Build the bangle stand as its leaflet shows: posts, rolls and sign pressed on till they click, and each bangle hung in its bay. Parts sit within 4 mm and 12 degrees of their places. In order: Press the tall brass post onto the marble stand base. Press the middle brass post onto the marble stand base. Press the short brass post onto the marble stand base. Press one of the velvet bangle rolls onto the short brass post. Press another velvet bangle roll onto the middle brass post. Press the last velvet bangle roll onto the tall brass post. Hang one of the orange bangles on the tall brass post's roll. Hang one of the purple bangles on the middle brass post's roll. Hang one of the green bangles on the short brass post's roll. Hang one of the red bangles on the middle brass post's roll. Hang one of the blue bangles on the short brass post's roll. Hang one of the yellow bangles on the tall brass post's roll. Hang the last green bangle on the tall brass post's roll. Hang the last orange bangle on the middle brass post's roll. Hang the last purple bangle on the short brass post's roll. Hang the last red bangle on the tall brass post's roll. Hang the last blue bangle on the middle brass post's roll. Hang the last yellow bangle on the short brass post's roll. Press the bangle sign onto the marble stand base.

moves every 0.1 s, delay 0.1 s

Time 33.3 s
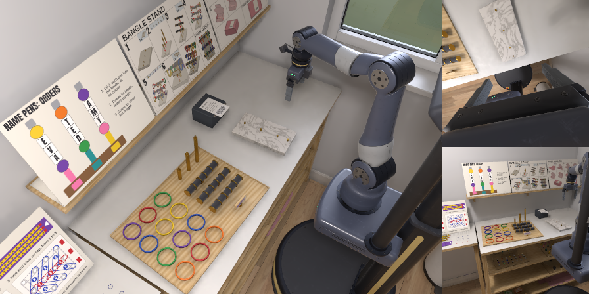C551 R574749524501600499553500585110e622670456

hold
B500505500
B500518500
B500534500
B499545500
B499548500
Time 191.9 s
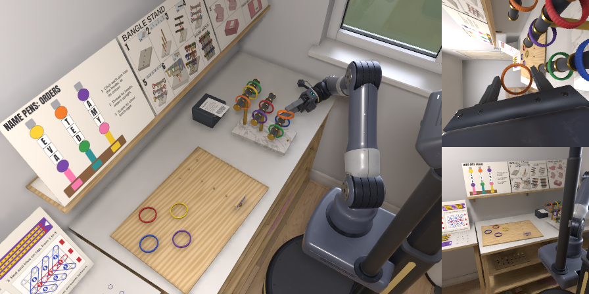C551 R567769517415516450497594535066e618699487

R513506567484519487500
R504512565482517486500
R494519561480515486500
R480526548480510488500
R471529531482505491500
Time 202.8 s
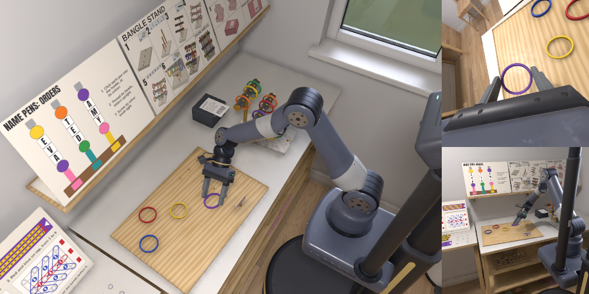C551 R499794430477571433425531558067e565691444

R544484545491520491500
R544486545490521492500
R544487545490521493500
R544488545490521493500
R544488546489522493500
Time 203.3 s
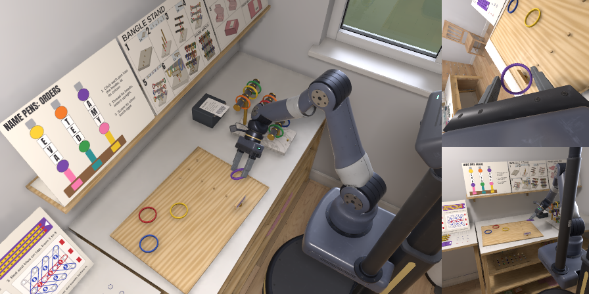C551 R522786454461563433457552574067e584684454

R544489547489522494500
R543490547489522495500
R544491548488523495500
R544492548488524496500
R543493549488524496500
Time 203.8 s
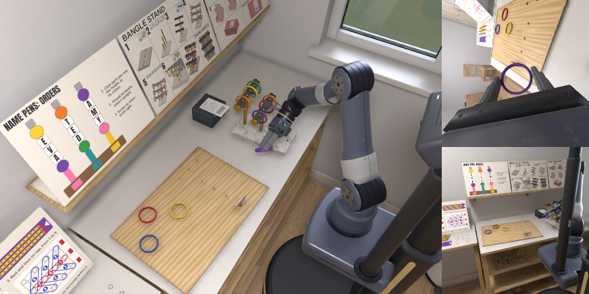C551 R546780479441555441495570571067e601682463

R543493550487523495500
R542495550487523495500
R541497551487523496500
R540499553486523495500
R538501554484523495500
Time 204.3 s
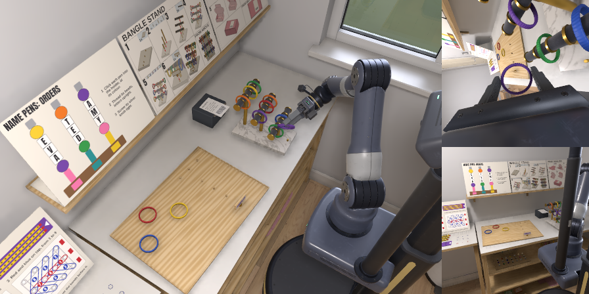C551 R569777506423549459528584547067e617686472

R536505556482523495500
R531511558481522494500
R521519557479518494500
R509526554477515495500
R493532542478508497500
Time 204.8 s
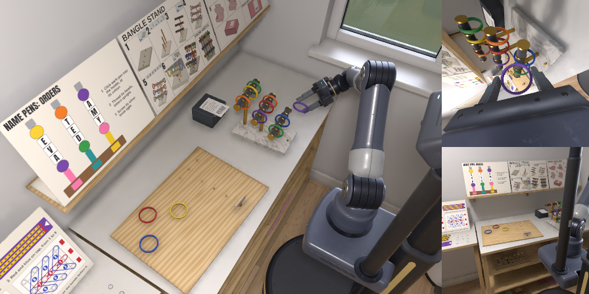C551 R586781536415547475548588501067e628699486

R481534528482502499500
R478527512487499500500
R482516500493499500500
R489506497
R496502498
